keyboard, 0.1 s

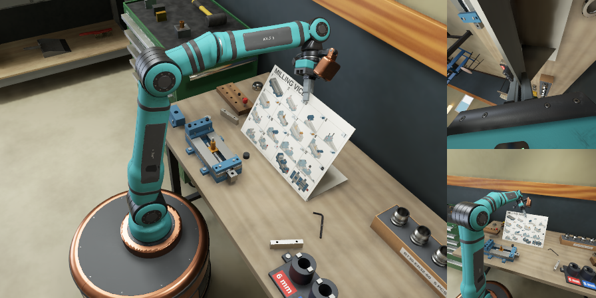R 295 769 1042, -8 75 -65, 77 46 44, 3. Camera 1842, 1 70 72, 100 -1 0

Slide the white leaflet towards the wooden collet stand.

> d1 x3
